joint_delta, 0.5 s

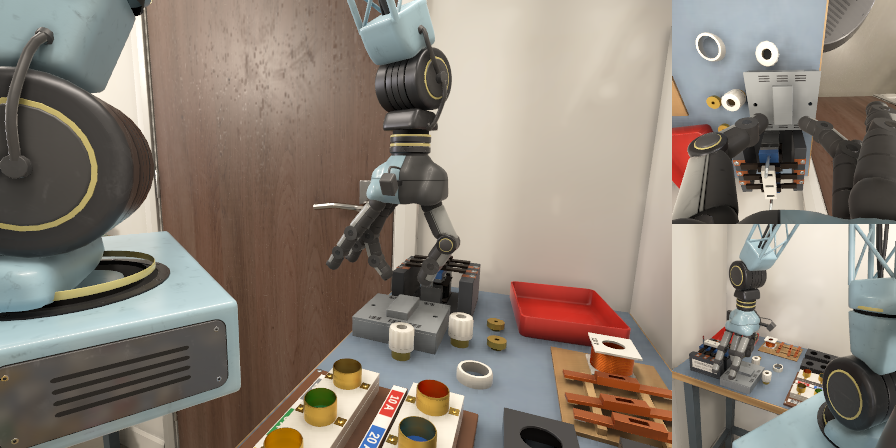R joints 14 11 17 137 -5 33 -110, 479 17 99, 0 1 -100, -46 89 1, 41, tips 0 -34 175, 30 111 168, 0 30 178, -30 108 170. Torso joints 480. Camera 88 -397 264, 53 83 -17, 84 -54 0

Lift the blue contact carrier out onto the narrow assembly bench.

R421508440410524573901539t500479500i500513490m500521500r500516488
